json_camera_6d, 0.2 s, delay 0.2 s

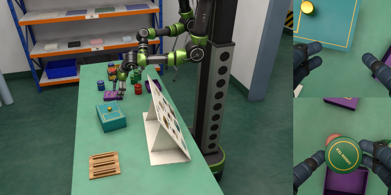R -59 -179 1572, -28 87 40, -42 -49 77, 44, tips 0 -30 145, 12 31 146, -12 32 146. L -179 -33 1405, -28 89 36, -49 -45 74, 57, tips 0 38 146, 12 -36 146, -12 -36 146. Base. Camera 867, -5 -84 -54
{"right": {"position": [-0.059, -0.179, 1.572], "rotation": [-0.864, -0.041, -0.502, -0.421, -0.487, 0.765], "gripper": 0.044, "thumb": [0.000, -0.030, 0.145], "index": [0.012, 0.031, 0.146], "middle": [-0.012, 0.032, 0.146]}, "left": {"position": [-0.179, -0.033, 1.405], "rotation": [-0.826, -0.034, -0.562, -0.489, -0.454, 0.745], "gripper": 0.057, "thumb": [0.000, 0.038, 0.146], "index": [0.012, -0.036, 0.146], "middle": [-0.012, -0.036, 0.146]}, "base": [0.000, 0.000, 0.000]}

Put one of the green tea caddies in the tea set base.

{"right": {"position": [-0.149, -0.235, 1.666], "rotation": [-0.946, -0.303, -0.118, 0.074, -0.554, 0.829], "gripper": 0.030, "thumb": [0.000, -0.015, 0.141], "index": [0.012, 0.018, 0.143], "middle": [-0.012, 0.018, 0.143]}, "left": {"position": [-0.179, -0.033, 1.405], "rotation": [-0.826, -0.035, -0.563, -0.489, -0.454, 0.745], "gripper": 0.057, "thumb": [0.000, 0.038, 0.146], "index": [0.012, -0.036, 0.147], "middle": [-0.012, -0.036, 0.146]}, "base": [0.000, 0.000, 0.000]}
